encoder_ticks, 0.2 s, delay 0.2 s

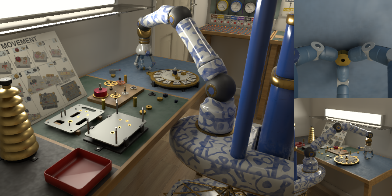R joints 25 42 -10 67 7 71 -45, 552 -290 785, 0 -1 -100, 98 19 0, 16, tips 0 -17 132, 14 8 132, -14 8 132. Torso joints 320. Base. Camera -139 982 1269, 42 -81 -41, -88 -47 2
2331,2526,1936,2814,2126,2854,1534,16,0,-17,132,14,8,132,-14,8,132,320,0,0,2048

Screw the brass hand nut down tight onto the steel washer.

2343,2421,1968,2936,2094,2832,1379,1,0,-11,129,5,4,126,-6,3,126,320,0,0,2048
